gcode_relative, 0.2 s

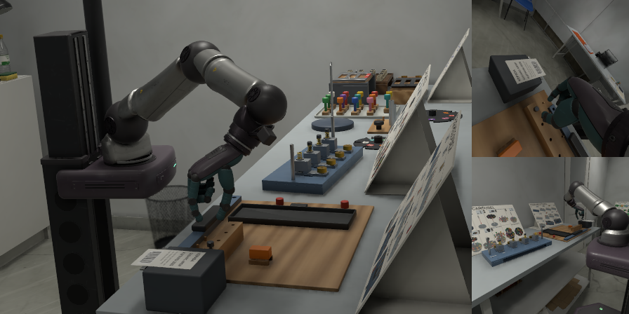R 399 -519 116, -7 -2 -100, -91 -41 7, 14, tips 15 27 124, 15 67 126, 6 44 74, -10 40 66, -21 39 59. Base. Camera 717 -1793 568, -19 95 -25, 98 18 -6

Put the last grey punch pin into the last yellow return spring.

G91 G1 X-0.4 Y-1.3 Z-17.5 A-0.2 B-0.1 C-0.4 S13.8
